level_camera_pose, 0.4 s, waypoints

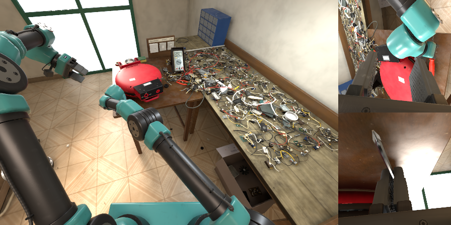R -343 705 705, -14 90 42, -94 1 -33, 3. L -425 393 589, 74 67 -4, -67 74 6, 48. Camera 739, 0 75 66, 100 0 0
R414676426486590542406501467003 L394598397574567496433574506048

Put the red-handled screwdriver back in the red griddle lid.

R414677427486590542406501467001
